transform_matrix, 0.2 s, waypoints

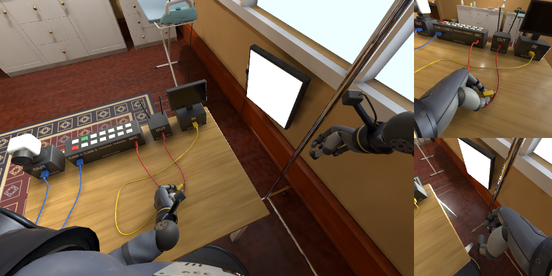R 475 -232 1004, -13 51 -85, 88 -33 -34, 11, tips 17 28 106, 17 66 108, 6 43 74, -10 40 66, -22 39 59. L 365 164 775, 62 -26 -75, -39 -92 0, 1, tips 15 -34 125, 16 -56 126, 6 -44 72, -10 -40 63, -21 -39 57. Base. Head 12 53. Camera 142 -15 1450, 58 15 -80, 21 -98 -2
right matrix: 0.454 0.881 -0.134 0.475 0.794 -0.332 0.509 -0.232 0.404 -0.337 -0.850 1.004; gripper: 0.011; thumb: 0.017 0.028 0.106; index: 0.017 0.066 0.108; middle: 0.006 0.043 0.074; ring: -0.010 0.040 0.066; little: -0.022 0.039 0.059
left matrix: 0.688 -0.385 0.615 0.365 -0.287 -0.923 -0.257 0.164 0.667 0.000 -0.745 0.775; gripper: 0.001; thumb: 0.015 -0.034 0.125; index: 0.016 -0.056 0.126; middle: 0.006 -0.044 0.072; ring: -0.010 -0.040 0.063; little: -0.021 -0.039 0.057
base: 0.000 0.000 0.000
head: 0.216 0.926

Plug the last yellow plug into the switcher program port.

right matrix: 0.454 0.881 -0.133 0.475 0.795 -0.332 0.508 -0.232 0.404 -0.337 -0.851 1.004; middle: 0.006 0.044 0.074; little: -0.021 0.039 0.060
left matrix: 0.688 -0.385 0.615 0.365 -0.287 -0.923 -0.257 0.164 0.667 0.000 -0.745 0.776; gripper: 0.000; thumb: 0.016 -0.048 0.121; index: 0.018 -0.042 0.121; middle: 0.006 -0.044 0.067; ring: -0.010 -0.040 0.059; little: -0.021 -0.040 0.054
